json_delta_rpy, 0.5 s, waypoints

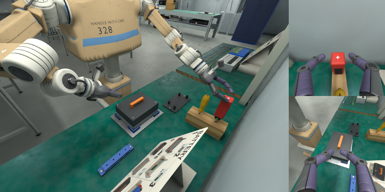R 349 -203 243, -19 75 -64, 97 25 0, 15, tips 0 -16 146, 0 16 146. L 687 142 237, 88 7 -47, 8 -100 0, 62, tips 0 40 146, 0 -39 146. Base. Camera 738 -422 578, -55 55 -63, 70 71 2

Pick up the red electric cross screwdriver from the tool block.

{"right": {"position": {"x": 0.0, "y": 0.2, "z": 0.0}, "index": {"index_x": 0.0, "index_y": -0.3, "index_z": -0.1}}, "left": {"position": {"x": 0.2, "y": -0.2, "z": -30.7}, "rotation": {"roll": 0.0, "pitch": 0.0, "yaw": -0.1}, "grip": 0.41, "thumb": {"thumb_x": 0.0, "thumb_y": -5.0, "thumb_z": 0.0}, "index": {"index_x": 0.0, "index_y": 5.0, "index_z": 0.0}}}
